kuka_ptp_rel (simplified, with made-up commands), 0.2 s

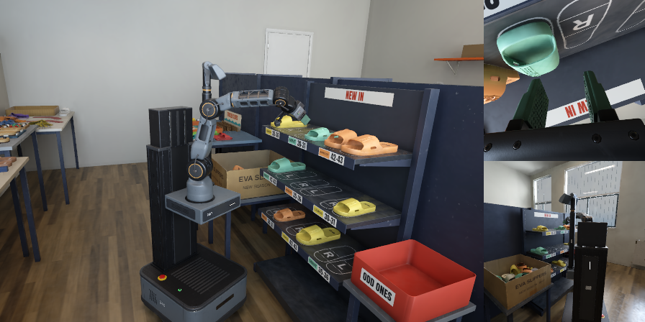R joints -25 5 79 45 62 -45, 458 317 1160, 21 79 -58, -90 39 20, 46. Torso joints 326. Base. Camera 1208 -1053 1375, -61 74 -27, 77 64 3

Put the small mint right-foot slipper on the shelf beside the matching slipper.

PTP_REL {A1 -5.25, A2 1.84, A3 -3.56, A4 -1.35, A5 -1.44, A6 -2.24}
